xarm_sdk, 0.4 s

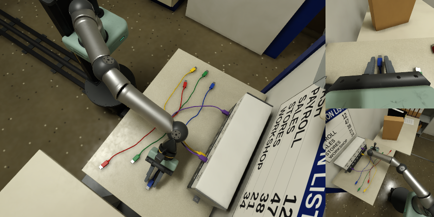R 733 -433 813, 5 -83 -55, -100 -6 -1, 26. Base. Camera 758 -433 1569, -19 34 -92, 83 55 3
arm.set_servo_cartesian([732.8, -432.5, 813.3, -179.4, -56.3, -87.3])
arm.set_gripper_position(201)
base.move(0.0, 0.0, 0.0)

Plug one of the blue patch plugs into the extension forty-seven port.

arm.set_servo_cartesian([733.1, -435.2, 794.1, -179.4, -56.4, -87.2])
